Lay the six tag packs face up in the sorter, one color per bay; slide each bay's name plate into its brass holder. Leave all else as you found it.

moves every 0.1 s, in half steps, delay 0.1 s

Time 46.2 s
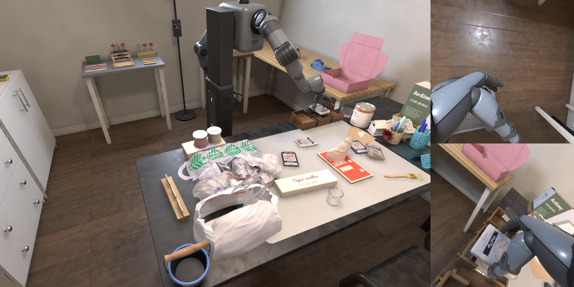C536 R664682591500600501593499537075t517502624i528594625m506594624r486543556e581585537 L553730723586541468529411466096t517513622i529394623m506393625r482393621e475620698

R500524500501500498500
R500536500
R502546501
R500542503
R500530503
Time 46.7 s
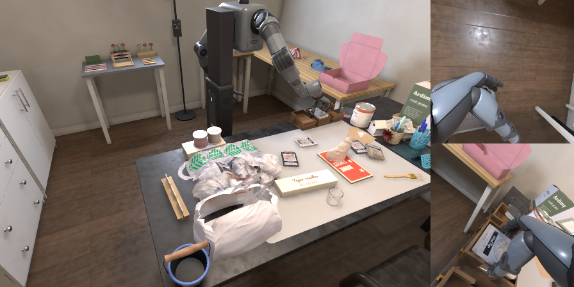C536 R664690591501600502593498537075t517502624i528594625m506594624r486543556e579593539 L553730723586541468529411466096t517513622i529394623m506393625r482393621e475620698

R499522502
R500514500
R498508499
hold
hold
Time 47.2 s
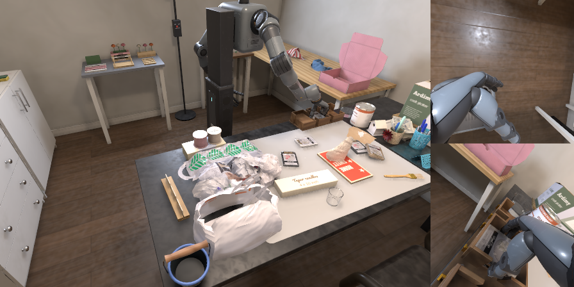C536 R664696591501600502593498537075t517502624i528594625m506594624r486543556e579597542 L553730723586541468529411466096t517513622i529394623m506393625r482393621e475620698

R500500500t500515500i500493501
hold
hold
Rt500507500i500496500m500496500
Rt501500500i500500499m500499500
Rt500499500i500501500m500501500
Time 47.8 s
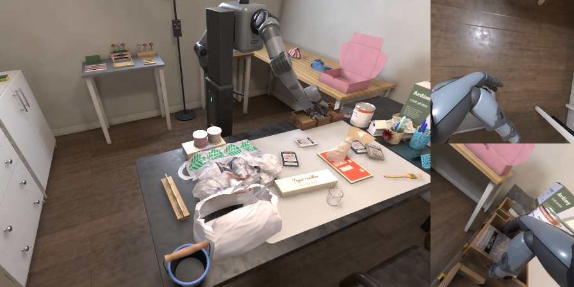C536 R664696591501600502593498537075t517502624i528594625m506594624r486543556e578598542 L553730723586541468529411466096t517513622i529394623m506393625r482393621e475620698

Rt500499501i500502500m500502500
Rt500499501i500502501m500503500
R500500500i500502500
Rt500499500
Ri500501500m500501500r500500501
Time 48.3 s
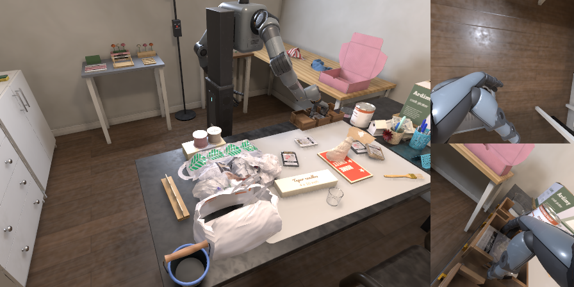C536 R664696591501600502593498537081t517499625i528597625m506597624r486543556e578598542 L553730723586541468529411466096t517513622i529394623m506393625r482393621e475620698

Rt500498499m500502500r500499505
Rt500498499i500501500
R500488500t500497499m500501500r500499505
R500466500r500499505
R495446494500506497500r500499505
R486434482499516494500r500499504
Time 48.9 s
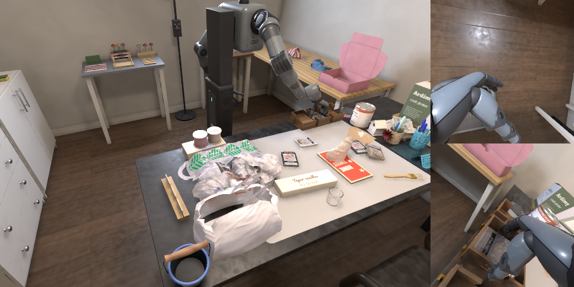C536 R664693591501600502593498537086t517496624i528598625m506599624r487542562e578595540 L553730723586541468529411466096t517513622i529394623m506393625r482393621e475620698

R475442467498528489500
R465458449497542483500
R457472434497552478500e358550544
R453480428495556476500e355558572
R452486427497558478500e368558591
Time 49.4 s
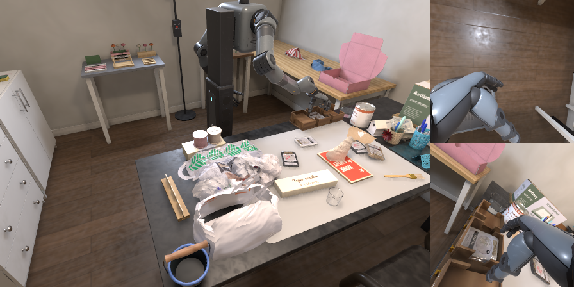C536 R657680580513599498599487508086t517496624i528598625m506599624r487541566e554597542 L553730723586541468529411466096t517513622i529394623m506393625r482393621e475620698

R453490426499560482500
R454498424500560487500
R456504425502560494500
R454510424506560499500
R457514424511558506500e489518534
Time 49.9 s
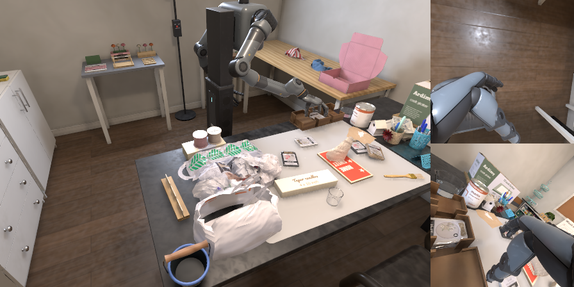C536 R645677559523597487586474456086t517496624i528598625m506599624r487541566e529609565 L552730723586541468529411466096t517513622i529394623m506393625r482393621e475620698

R458520422514558511500e507516515
R460524423518560513500e517518507
R461524424519558514500
R464522431517552515500
R470518443513542512500
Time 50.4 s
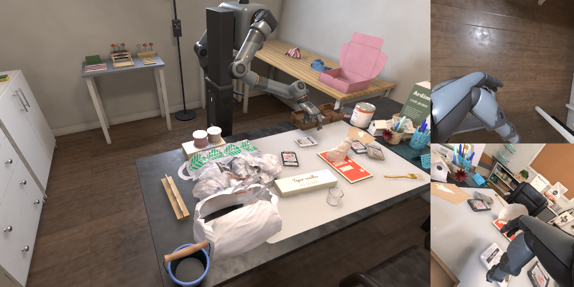C536 R633682538508599493552490415086t517495624i528598625m506599624r487541566e530613570 L552730723586541468529411466096t517513622i529394623m506393625r482393621e475620698

R480512463508530509500
R490506480505516506500
R496502495503506502500
R498500499500502500500
hold
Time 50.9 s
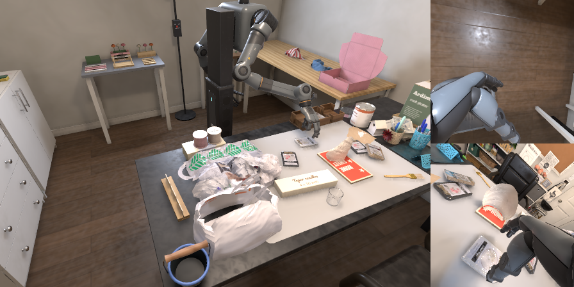C536 R628685529500600501531501405086t517495624i528598625m506599624r487541566e534616570 L553730723586541468529411466096t517513622i529394623m506393625r482393621e475620698

hold
R499536502499506502500t500497500i500502500m500502500
R499568504499512502500e524524515
R501570506500510500500t500498500
R500556503498506499500
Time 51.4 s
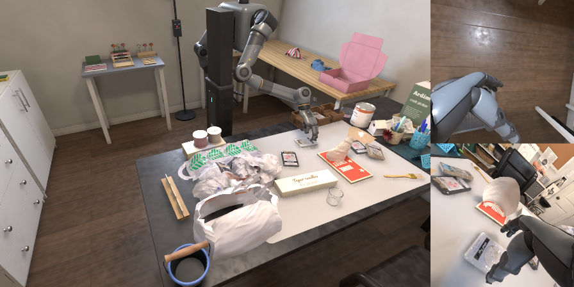C536 R628693530499600500526500403091t516493624i528600625m506600624r487541566e537619572 L552730723586541468529411466096t517513622i529394623m506393625r482393621e475620698

R497538500
R498522499
R500508500
R502502501
hold
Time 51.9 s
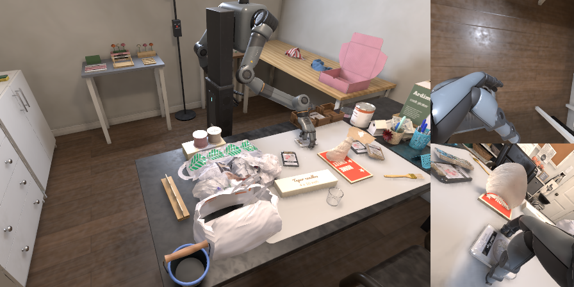C536 R628702530500600500523500403091t516493624i528600625m506600624r487541566e540622574 L552730723586541468529411466096t517513622i529394623m506393625r482393621e475620698

hold
Rt500503500i500498500m500497500
Rt500509500i499492500m500491500
Rt500503501i500499500m500499500
Rt500507501i500497500m500497500r500500499
Rt500502500i500498500m500496500r500500501
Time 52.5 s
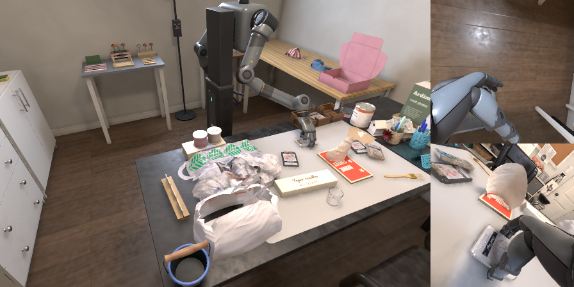C536 R628702530500600500523500403082t516498624i528596625m506596625r487541566e540622575 L553730723586541468529411466096t517513622i529394623m506393625r482393621e475620698

Rt500501499m500495500
Rt500496499i500501500m500499500
Rt500505501i500499500m500498500r500500499
Rt501513502i500495501m500496500r500500497
Rt501518501i499490500m500491499
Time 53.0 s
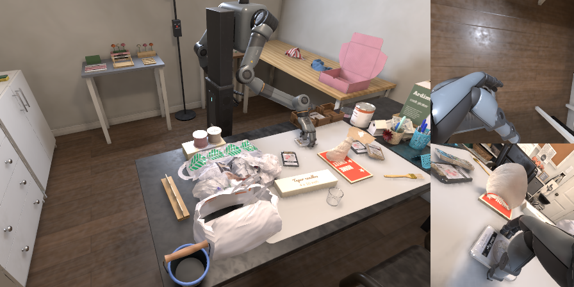C536 R628702530500600500523500403078t517499624i528594625m506593625r487541566e540622575 L553730723586541468529411466096t517513622i529394623m506393625r482393621e475620698

Rm500490500r500500497
Rt500514500r500500497
R500496500r500500497
R500476503500498500500t500515501i500493501r500500497
R504452511498492499500r500500497
R518434533492474494500e466476489
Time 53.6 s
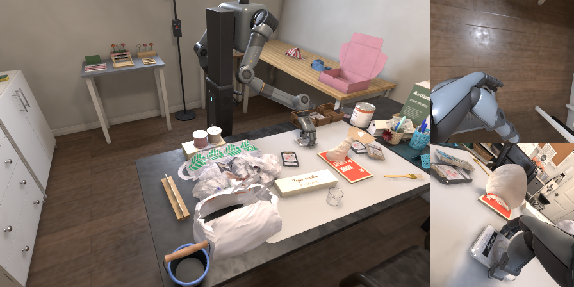C536 R628700530500600500524500403075t516500624i528592625m506592625r487541561e539621574 L553730723586541468529411466096t517513622i529394623m506393625r482393621e475620698

R530426560486456489500t501516501r500501497e458466486
R539426576482444487500e458464486
R542428581481438486500e463462483
R543434579481436486500r500501499e471462476
R543442579484434488500e482462467
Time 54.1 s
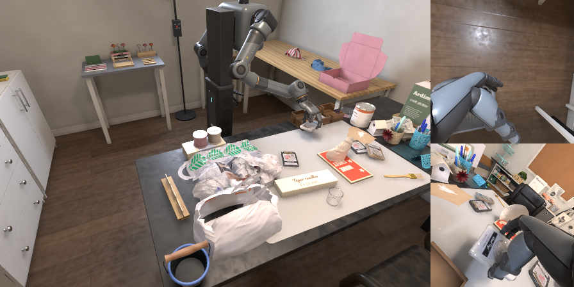C536 R637680545512599488559483421075t516500624i528592625m506592625r487542557e529613571 L552730723586541468529411466096t517513622i529394623m506393625r482393621e475620698

R545458580489434494500e502464454
R546476579493436500500e526466437
R549498576497436508500
R549516576501436516500
R550528574503436522500
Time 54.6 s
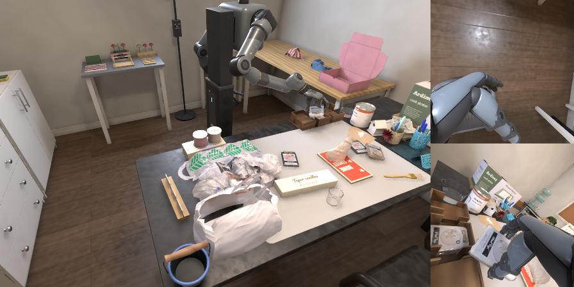C536 R649671567523597489592475471075t516500624i528592625m506592625r486542557e533604557 L552730723586541468529411466096t517513622i529394623m506393625r482393621e475620698

R553534574504436525500
R551534570504440525500e658438430
R545532563502446524500e660436454
R535522543501460518500e624452480
R524512525500476510500e578466493
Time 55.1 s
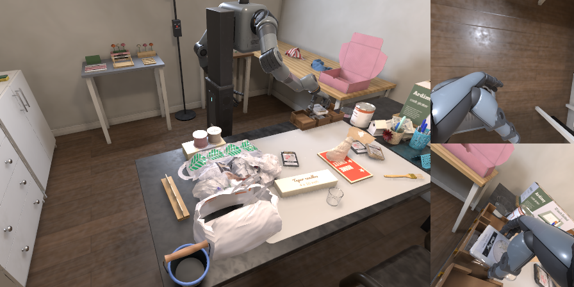C536 R661680587505600500596496526075t516500624i528592625m506592625r486542557e569590538 L553730723586541468529411465096t517513622i529394623m506393625r482393621e475620698

R512504511502488504500
R503498502502496501500
hold
hold
hold
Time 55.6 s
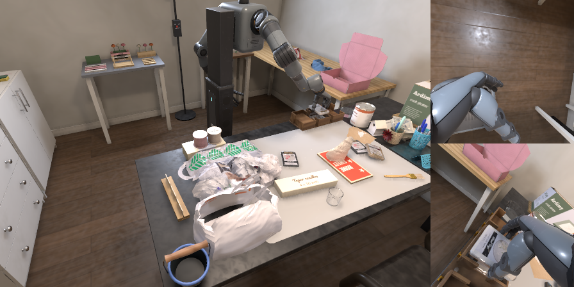C536 R664681591500600500593500537075t516500624i528592625m506592625r486542557e580585537 L552730723586541468529411466096t517513622i529394623m506393625r482393621e475620698

hold
R500504500501500496500
R501508498500500493500
R501514498
R502522501
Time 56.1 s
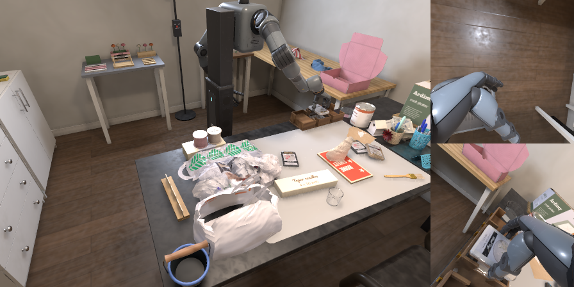C536 R664682591502600501593498537075t516500624i528592625m506592625r486542557e578588537 L553730723586541468529411466096t517513622i529394623m506393625r482393621e475620698

R502534501t502516501
R500540500
R500530500
R497518500
R500506500
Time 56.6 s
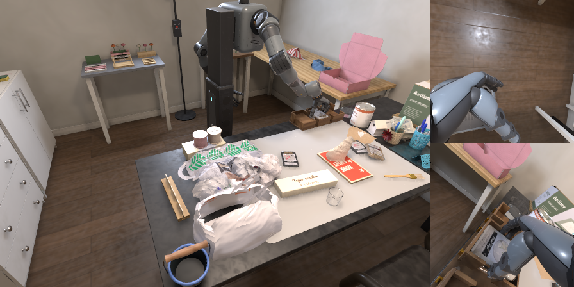C536 R664691591503600501593497537075t517500624i528592625m506592625r486542557e577595540 L553730723586541468529411466096t517513622i529394623m506393625r482393621e475620698

R500504500
hold
hold
hold
Rt500508501i500497501m500496500
R500502500t500499500i500499500m500499500
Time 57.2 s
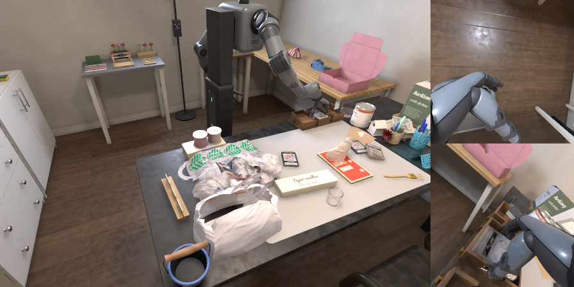C536 R664692591503600500593497537075t517500624i528592625m506592625r486542557e577596541 L553730723586541468529411466096t517513622i529394623m506393625r482393621e475620698

Ri500501500m500501500
Rt500499500i500502500m500502500
Rt500499500i500503500m500503500
Rt500498500
hold
Ri500502500m500504500r500499503
Ri500503500r500499505
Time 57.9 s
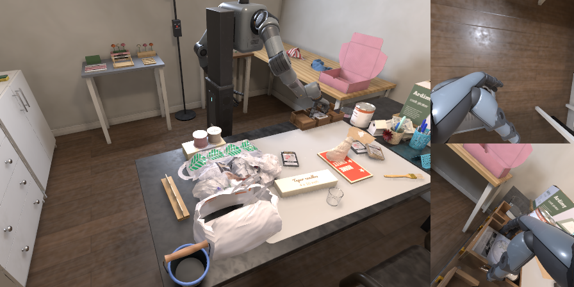C536 R664692591503600501593497537082t517496624i528595625m506595625r486542557e577596541 L553730723586541468529411466096t517513622i529394623m506393625r482393621e475620698

Rr500499505
R500486500t500499500r500499506
R500464500r500499505
R493452482498502496500
R480452453494504491500r500500502
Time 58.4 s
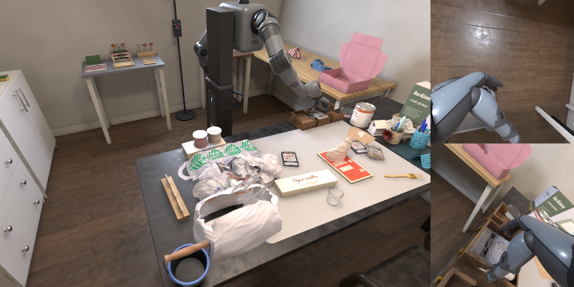C536 R664688591503600501593497537087t517495624i528598625m506599625r487540564e577594540 L553730723586541468529411466096t517513622i529394623m506393625r482393621e475620698

R467460423490508487500
R459472405487510483500
R454480394487510480500
R454486391485512479500
R454488391486512482500
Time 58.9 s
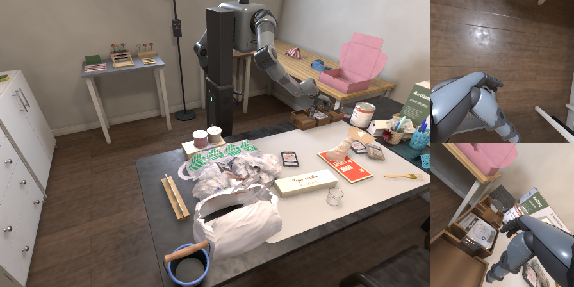C536 R656679570515598491594488531087t517495624i528598625m506599625r487540566e555588538 L553730723586541468529411466096t517513622i529394623m506393625r482393621e475620698

R450488393486512485500
R446490395487512488500
R441496394489514492500
R439498400491514496500
R434500401490516500500
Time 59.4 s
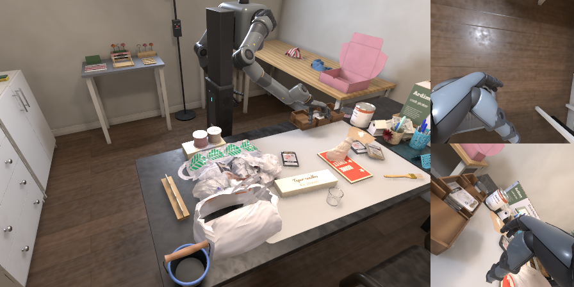C536 R643675541526594477595479522087t517495624i528598625m506599625r487540566e531591549 L553730723586541468529411466096t517513622i529394623m506393625r482393621e475620698

R433502408493516502500
R436504415496514505500
R438508422501514506500
R436516428507514508500e491496506
R429524431513514510500e496504505
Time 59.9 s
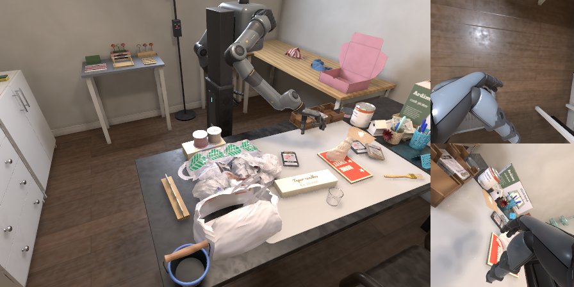C536 R625676516520593470598482510087t517495624i528598625m506599625r487540566e523588553 L552730723586541468529411466096t517513622i529394623m506393625r482393621e475620698

R417538434522514514500e506500495
R418542437528514516500e519494481
R420544441531514515500
R424542444529514514500
R444530458522510511500
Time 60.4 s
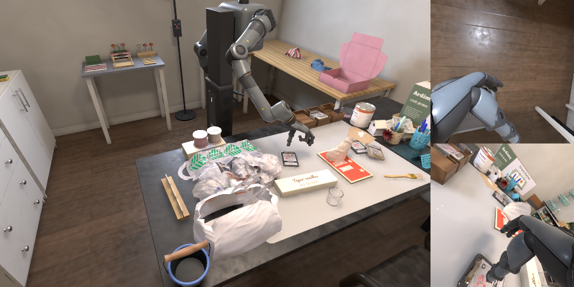C536 R603686499506599489600493495087t517495624i528598625m506599625r487540566e526588551 L552730723586541468529411466096t517513622i529394623m506393625r482393621e475620698

R465518474512506507500
R484508488505504504500
R495502496
hold
hold
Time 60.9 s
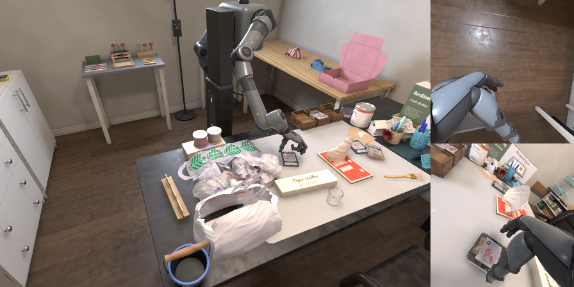C536 R594691493501600500599499489087t517495624i528598625m506599625r487540566e531589548 L553730723586541468529411466096t517513622i529394623m506393625r482393621e475620698

R500522500500500503500t500498500i500502500m500502500
R500542497
R501544498
R500536500
R500526500
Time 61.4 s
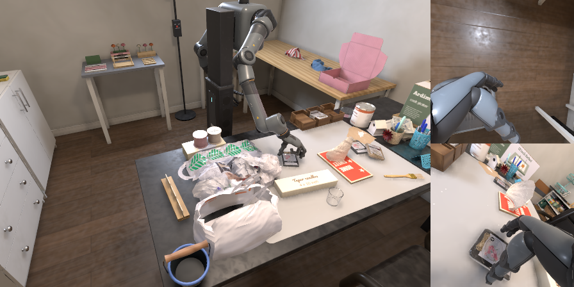C536 R594698493499600500599501489090t516493624i528600625m506600625r487540566e534594549 L553730723586541468529411466096t517513622i529394623m506393625r482393621e475620698

R500514500
R500506500
hold
hold
hold
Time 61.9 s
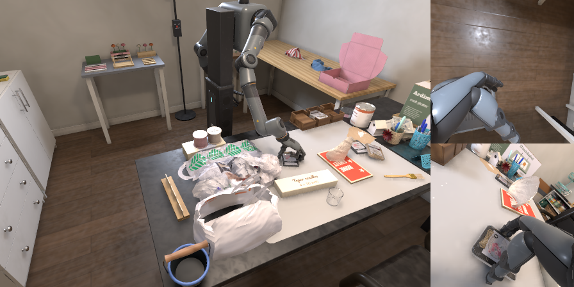C536 R594702493499600500599501489091t516493624i528600625m506600625r487540566e537598549 L553730723586541468529411466096t517513622i529394623m506393625r482393621e475620698

Rt500505500i500496500m500495500
Rt500510500i499490500m500490500
Rt500503501i500501500m500499500
Rt500507501i500498500m500497500r500500498
Rt501514501i500496500m500495500r500500497
Rt501517500i499491500m500492499
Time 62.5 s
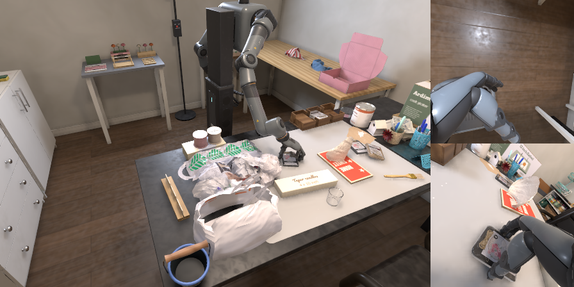C536 R594702493499600500599501489077t517502625i528595626m506595625r487541565e537597549 L553730723586541468529411466096t517513622i529394623m506393625r482393621e475620698

Rm500492500r500500497
Rt500514500i500493501m500491500r500500497
Rt500515500i500492501m500491500
Rr500500497
R500488503
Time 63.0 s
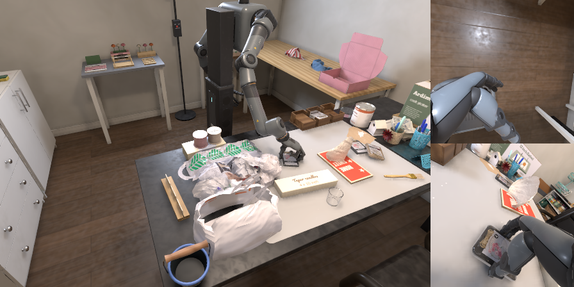C536 R594702493499600500599501489075t516503624i528594625m506594625r487541561e537597549 L553730723586541468529411466096t517513622i529394623m506393625r482393621e475620698

R502466504
R516450519495496496500t501515500r500501498
R540446550489492492500
R560446574483490490500
R567450584480490487500r500501498
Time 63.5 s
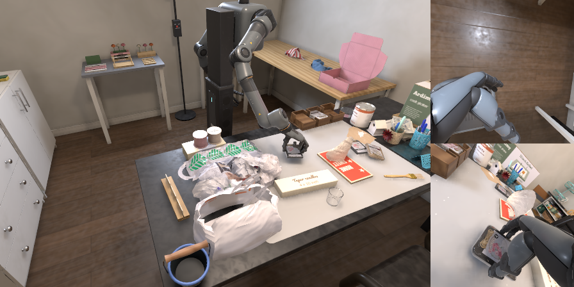C536 R600691500503600494600497492075t516502624i528594625m506594625r487541558e529590550 L552730723586541468529411465096t517513622i529394623m506393625r482393621e475620698

R571454589481490486500e460508538
R573456589479488485500e467520541
R575460587482488484500e483518527
R575464587485488487500e498508506
R575472590491486488500
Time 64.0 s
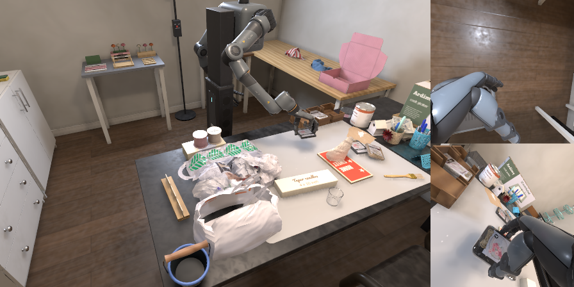C536 R620679523517596477599484504075t516502624i528594625m506594625r486542556e520589557 L553730723586541468529411466096t517513622i529394623m506393625r482393621e475620698

R576482589496486489500
R578490590502486491500
R579496591505486494500
R581498589506486495500
R577500587506488495500
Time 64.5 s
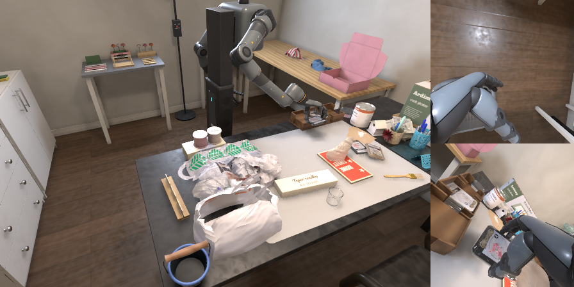C536 R642675547527594478596476516075t516502624i528594625m506594625r486542556e530588548 L552730723586541468529411466096t517513622i529394623m506393625r482393621e475620698

R579498588508488496500
R581496589509486502500e615488456
R582494591508486509500
R583494589508488516500
R582492588507488520500
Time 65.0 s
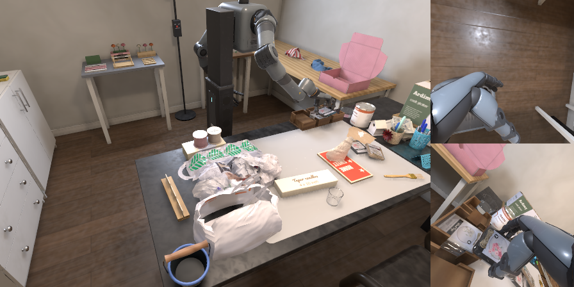C536 R666675575525596490594478527075t516502624i528594625m506594625r486542556e567584535 L552730723586541468529411465096t517513622i529394623m506393625r482393621e475620698

R581490585508488523500
R581488582508490523500
R582490578508492523500e618482535
R572502571506492522500e586514539
R554522558507492518500e561536538
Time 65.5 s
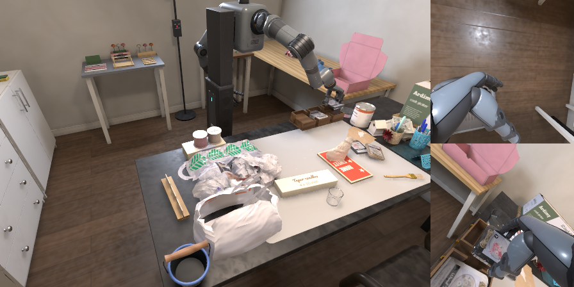C536 R685674595507600497594495535075t516502624i528594625m506594625r486542556e598577540 L553730723586541468529411466096t517513622i529394623m506393625r482393621e475620698

R533536539504494511500e541540533
R514538518502498504500t502516500r500501500
R502528507
R499514502
hold
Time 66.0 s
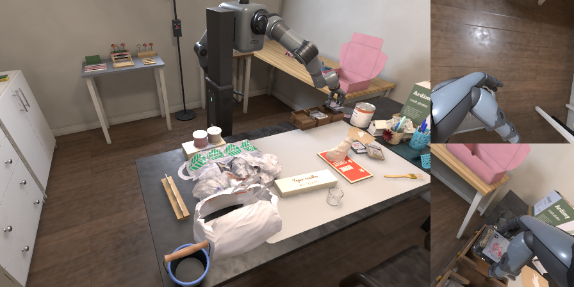C536 R690682602500600500593500538075t517503624i528594625m506594625r486543556e607586547 L553730723586541468529411465096t517513622i529394623m506393625r482393621e475620698

hold
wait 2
R497500498
R497504498
R497514498
R497524500
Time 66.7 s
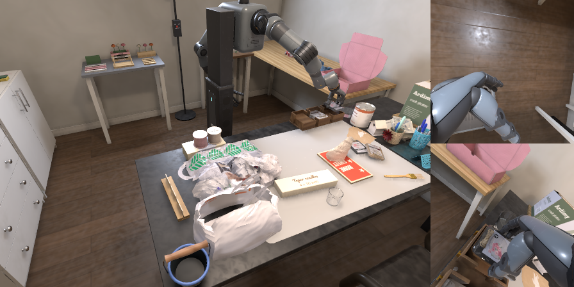C536 R690682602500600500593500538075t517503624i528594625m506594625r486543556e607586547 L553730723586541468529411466096t517513622i529394623m506393625r482393621e475620698

R499538502
R500546500500498497500
R500538500
R500524500500500500500
R500514500
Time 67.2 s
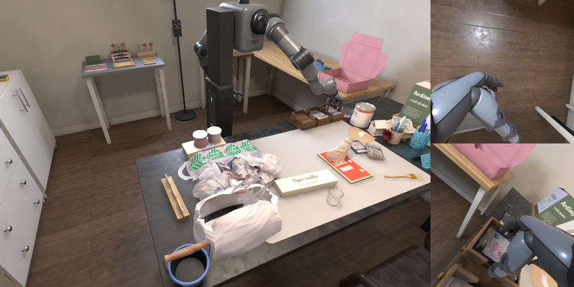C536 R690692602501600500592499538075t517503624i528594625m506594625r486543556e606594550 L553730723586541468529411466096t517513622i529394623m506393625r482393621e475620698

R500512500
R500508500
R500504500
hold
hold
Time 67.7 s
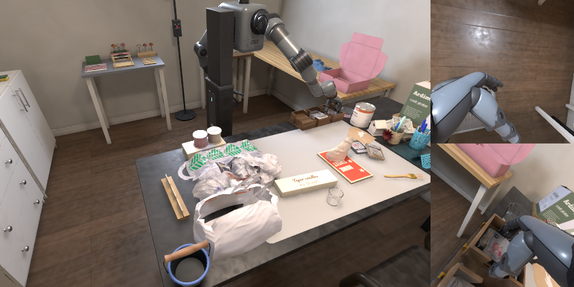C536 R690695602500600500592500538075t517503624i528594625m506594625r486543556e606597551 L553730723586541468529411466096t517513622i529394623m506393625r482393621e475620698

Rt500512501i500494501m500493500
Rt500504500i500498500m500498500
Rt500499500i500501500m500501500
R500500500t500499500
Rt500499500i500502500m500502500
Rt500498500i500503500m500503500
